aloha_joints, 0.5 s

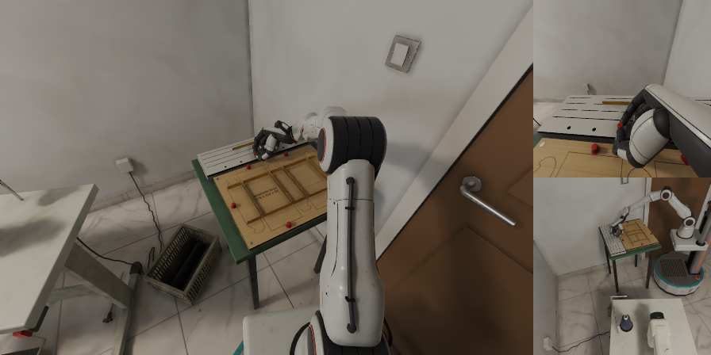R joints 10 41 83 51 55 -65, 778 86 836, -11 61 -78, 99 17 0, 0, tips 25 51 154, 26 80 157, 9 62 96, -14 59 85, -30 57 77. Torso joints 390. Base. Head -8 45. Camera 23 145 1459, 70 -10 -71, -14 -99 0
[0.176, 0.710, 1.443, 0.889, 0.965, -1.129, 0.00, 0.025, 0.051, 0.154, 0.026, 0.080, 0.157, 0.009, 0.062, 0.096, -0.014, 0.059, 0.085, -0.030, 0.057, 0.077, 0.390, 0.000, 0.000, 0.000, -0.141, 0.786]

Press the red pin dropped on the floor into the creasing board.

[0.177, 0.718, 1.445, 0.898, 0.961, -1.139, 0.00, 0.025, 0.054, 0.153, 0.026, 0.077, 0.155, 0.009, 0.062, 0.096, -0.014, 0.059, 0.084, -0.030, 0.057, 0.077, 0.390, 0.000, 0.000, 0.000, -0.143, 0.786]
